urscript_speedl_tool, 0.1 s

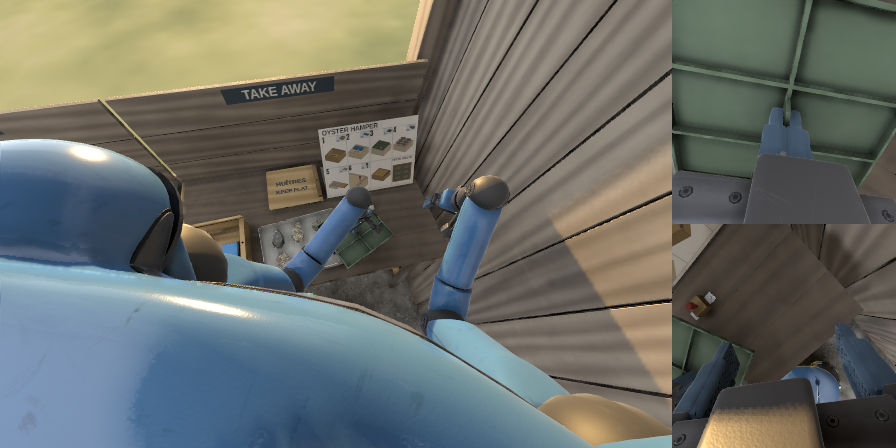R 334 603 363, 5 93 37, 93 10 -36, 94. L 72 775 383, 3 100 5, 80 -5 59, 4. Base. Camera 878, 0 89 46, 100 0 0

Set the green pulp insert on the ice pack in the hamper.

speedl(in_tool([0.000, 0.000, 0.000, 0.00, 0.00, 0.00]), a=5) # right
rq_move(0) # right
speedl(in_tool([0.178, -0.208, -0.033, 0.06, 0.05, -1.29]), a=5) # left
rq_move(242) # left
set_base([0.000, 0.000, 0.00])
